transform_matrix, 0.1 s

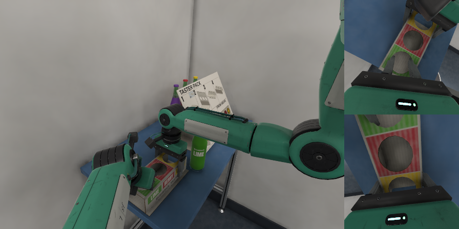R 442 -200 849, 0 7 -100, 100 -1 0, 88. L 445 -72 882, 14 -53 -84, -95 -31 4, 38. Base. Camera 161 213 1322, 49 -74 -45, -83 -56 3
right matrix: 0.015 1.000 0.002 0.442 0.997 -0.015 0.072 -0.200 0.072 0.001 -0.997 0.849; gripper: 0.088
left matrix: 0.282 -0.949 0.143 0.445 -0.789 -0.314 -0.527 -0.072 0.545 0.036 -0.837 0.882; gripper: 0.038
base: 0.000 0.000 0.000

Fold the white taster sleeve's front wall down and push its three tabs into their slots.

right matrix: 0.018 1.000 0.000 0.442 0.997 -0.018 0.075 -0.200 0.075 -0.002 -0.997 0.848; gripper: 0.081
left matrix: 0.273 -0.952 0.137 0.444 -0.793 -0.304 -0.528 -0.071 0.544 0.035 -0.838 0.879; gripper: 0.062
